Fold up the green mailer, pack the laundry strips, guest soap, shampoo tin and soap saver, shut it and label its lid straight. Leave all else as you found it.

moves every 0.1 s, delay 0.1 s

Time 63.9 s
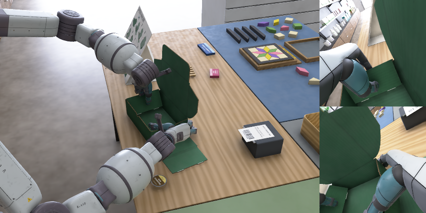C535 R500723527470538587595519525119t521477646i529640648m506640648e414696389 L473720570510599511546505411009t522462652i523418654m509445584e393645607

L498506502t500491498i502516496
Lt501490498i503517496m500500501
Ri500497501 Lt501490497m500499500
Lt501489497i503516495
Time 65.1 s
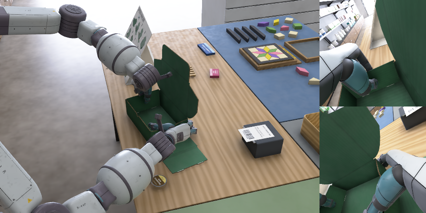C535 R500723527469538587595519525119t522476646i531638648m506640648e414696389 L472720572506598519547514413000t522455651i524427653m509445582e397639605

Ri499500500
Ri499501500 Lt502481493i504522491m500500499
L500513501501499502500t502480493i503523491
Rt493501500 L500518502503499502500t502479492i503524490m500500499e505505492
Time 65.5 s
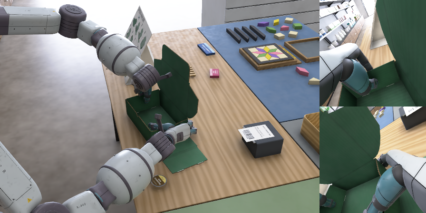C535 R500723527469538587595519525119t521476646i530639647m506640648e414696389 L472721572506598519547514413000t523455651i525427654m509445581e397639604

L500518501502500502500
Ri500499501 L500517501t502479492i504524490m500499500
hold
hold
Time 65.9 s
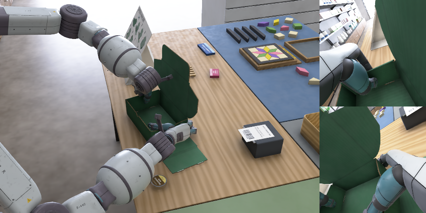C535 R500723527469538587595519525119t521476646i530641647m506640648e414696389 L471721572505597522547517414000t523452650i524429653m509443578e399639603

R499508502i500498501 L501518499505499503500e512495484
R499506502 L502520497510498506500e524485469
R499504502i500497501 L502521497513498507500e528484461
R499503502 L502522497512498507500e525490460
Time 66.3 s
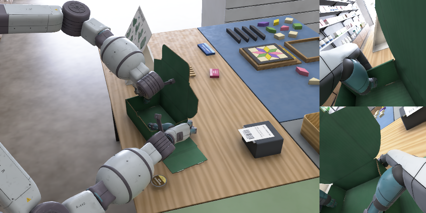C535 R500722527469538587595519525119t520476646i529642647m506640648e414696389 L472722572499595531548528416000t522452650i524429653m509441579e404634597

R500503502t495500499 L501522498508499505500e516500470
R503503501500500500500t497500499i501496502 L503503502499500500500e498501503
Rt498500499 Lt502480492m500503500
Rt499500500i501496502 Lm500503499
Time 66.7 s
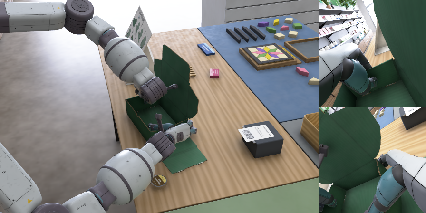C535 R500722527469538587595520525119t518477646i530640648m506640648e414696389 L472721572496594535546533418000t522452650i524428654m509442580e409628591

hold
Rt501500500 L500504499
Rt501500500
Rt502500500 L499505500501500500500
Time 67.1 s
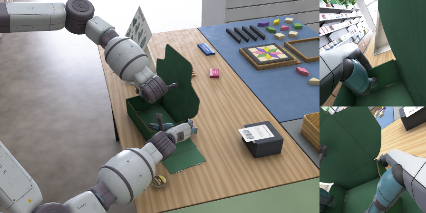C535 R501722527469537587595519525119t518476646i530639648m506640648e414696389 L473721572496593536547533418000t522452650i524428654m509443580e409629591

Ri500499500 L499508500502500500500
Rt501500500 L499511500503500500500e503504493
Rt501500500 L499514500e503506492
Rt501500500 L498516500502500499500
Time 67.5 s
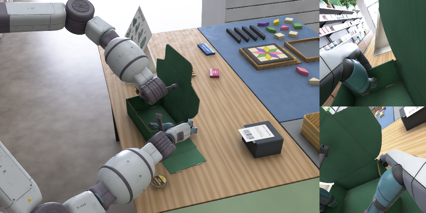C535 R500722527469537588595519525119t520476646i530639648m506640648e414696389 L473721572496592538547535419000t522452651i524428654m509443579e410629590

L498516500
Ri500499500
hold
hold
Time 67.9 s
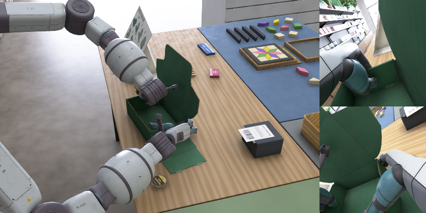C535 R500722527469537587595519525119t522476646i530639647m506640648e414696389 L473722572497592538547535419000t522452651i524428654m508443579e410629589

Ri500500501
Ri499501500m500501500
Rt500504501i499499500m500499500 L498513501t501490496i502513495m500501500
Rt500506503i499497501 L497509500499499500500t499500500i500501500m500500501
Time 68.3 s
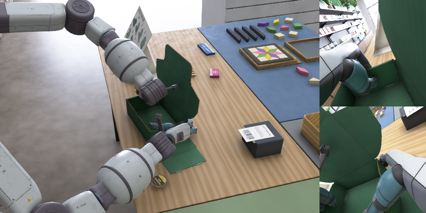C535 R500722527469537587595519526119t522476646i530641647m506640648e414696389 L473722572496592538547536419000t522452651i524428654m508443579e410629589

R502499502t499505502 L497504500498499500500t500501500i500499500
R503493502t499504502i500498501 L497497501498500499500e498494506
R504488502t499502500 L498489502496500497500t500501500i500500499e495487512
R505486501m500499501 L499481502492501495500t500501500e491478521
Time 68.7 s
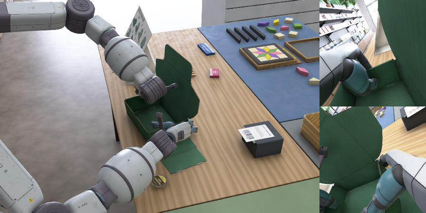C535 R501720528469537587595519525119t522482648i529638648m506639648e414696389 L472721572497593535547533418000t522454651i524426654m508443580e409628591

R507487492t500494497i500502499m500501500 L498478502489502494500t500505500i499496500e489470525
R512487474t500494498 L497479503487502494500t500512501i499491500m500500502e487470526
R517487461 L498479503487501494500t500518501i498485500m500503506e483476528
R519488456 L498480502487501495500t500517502i498486500m500505508
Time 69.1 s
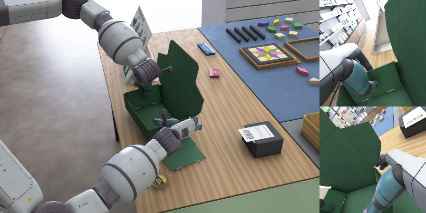C535 R506713521469537588595519525119t522477646i530639647m506640648e416692386 L472711573507598520547515413013t521463652i523418654m508443581e404616601

R514492467t500499500 L499486502490502496500t500508501i499493500m500502508
R507496485 L500493502495501498500t500500501i500501501m500500507
R501502497 Li500504500
Lt500498500
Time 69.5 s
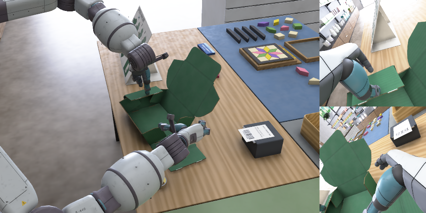C535 R510710510469537587595519525119t522476646i530640647m506640648e416688380 L471705572512599509546502411026t522474653i522409655m509446591e398611610

Li500502500
Lt500498500m500500501
R500501501
R500502503
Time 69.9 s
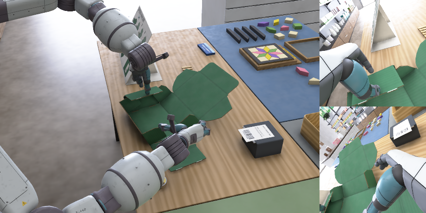C535 R511710510469537588595519525119t522476646i530640647m506640648e416688380 L472705572512599508546502411023t521473653i522411655m509446592e398611610

hold
hold
hold
hold
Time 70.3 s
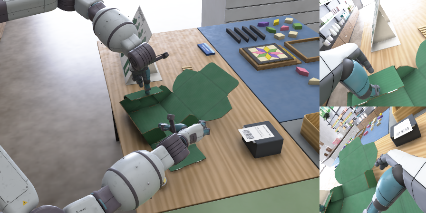C535 R511710510469537588595519525119t522476646i530640647m506640648e416688380 L472705572512599508546502411023t521472653i522411655m509446593e398611611

hold
hold
hold
R500500503498502507500 L500503498503504501500
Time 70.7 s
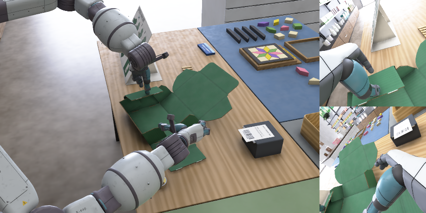C535 R511710510469537588595519525119t522476646i530640647m506640648e416688380 L472705572512599508546501411023t521472653i522411655m509446593e398611611

R500500506496504514500 L501502495506508501500
R500500506496505516500 L502501493507510501500
R500501505495505516500 L502500492507510501500
R500500505495504516500 L502499493507510501500
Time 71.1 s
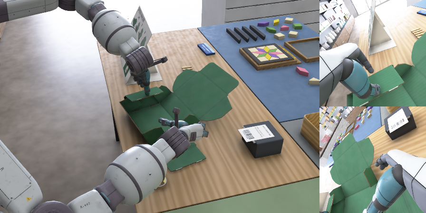C535 R510710513467535588591538519119t522476646i530640647m506640648e420686380 L472705570512598514536508407021t522470653i522412655m509446593e399610608

R500499506495504516500 L502498492506510501500e508491489
R499501506495504516500 L502499493506510501500t499502500
R500500506496505515500 L502499493506510501500
R499500507496505515500 L502499493506510500500
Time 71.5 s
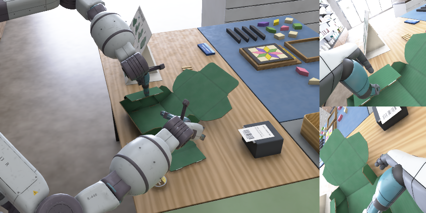C535 R510710515465533588580560509119t522476646i530640647m506640648e425682383 L473704568513597521521518404021t521471653i522412655m509446593e402607604

R499500507495504516500 L502499493506510500500t499503500
R500499506495504516500 L501498493506510501500t500503500
R500500506495504516500 L501499493506510501500t500501500
R499500506496504516500 L502502493506509500500
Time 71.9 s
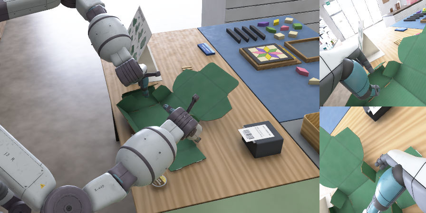C535 R510709518464530588563578499119t522476646i530640647m506640648e429680388 L474703565516595527506526404024t521473653i522412655m509446593e405604601

R499501506496504514500 L502507493507506500500e509500485
R500511504497502509500 L501516493509502500500e513508478
R500519501 L500521496509500499500e513516478
R500517499499500501500 L496519505e504513494
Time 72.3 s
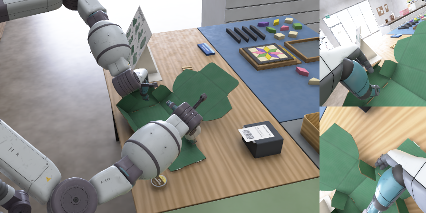C535 R510713520463528589549587493119t522476646i530640647m507636649e433680393 L475708563518591538499539408024t521473653i522412655m509446593e410607592

L493508517500500500500e493502512
Rm497509498 L490497527495501500500e483490529
Rm496511498 L488492530491501501500e475484539
Rm496512497 L488489531488502501500e469482544
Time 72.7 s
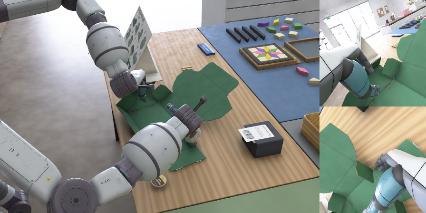C535 R510714519464529588549587492119t522476646i530640647m508633650e433680393 L471709570518592535499536407023t521473653i522412655m509446593e407606598

Rm495513497 L489489532487502501500e464482546
Rm495513496 L488494533486502502500e458493549
R499506501m495514496 L489497535486502501500e451507552
Rm495515495 L488501536486502501500
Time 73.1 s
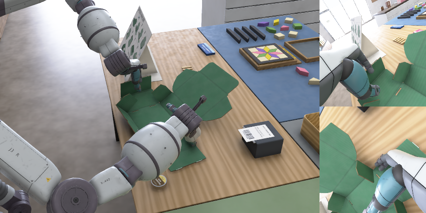C535 R510713520464530588550586492119t522476646i530640647m507635650e433680393 L465706585517598514495515401023t521473653i522412655m509446593e386602623

Rm494515495 L488505535486502501500
Rm494516494 L489508533487502501500
L489512532489502501500e460503527
Rm494515494 L489515531490502501500e463503523
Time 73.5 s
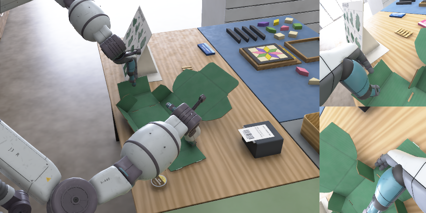C535 R509713520464530588550586492119t522476646i530640647m507638650e433680393 L458709598516599495492496400023t521473653i522412655m509446593e367604637

L490515528491502500500e466505519
Rm494516494 L493511519494501500500
L499503507t500499500
Rm494516494 L507490489497500500500
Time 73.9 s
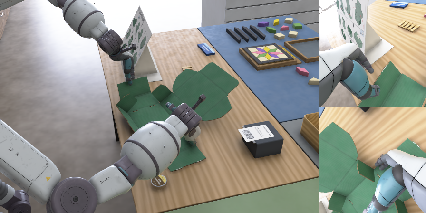C535 R509713520464530588550586492119t522476646i530640647m506639649e433680393 L455713606515598485490487401024t521473653i522412655m509446593e357605641

L514478475495501501500
L517470471494501501500e511486494
Rm494516493 L516469471493501501500e510485494
L516466472492501501500e507486495
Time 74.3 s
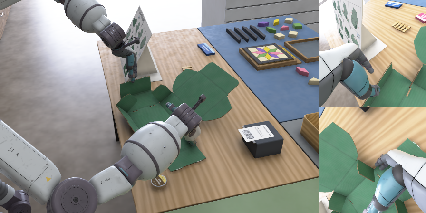C535 R509713520463530588550586492119t522476646i530640647m506639649e433680393 L460704596515596478489480403023t521472653i522412655m509446593e360602640

L515467476491502501500e505487496
L510479485
Rm495516493
Rm494517493
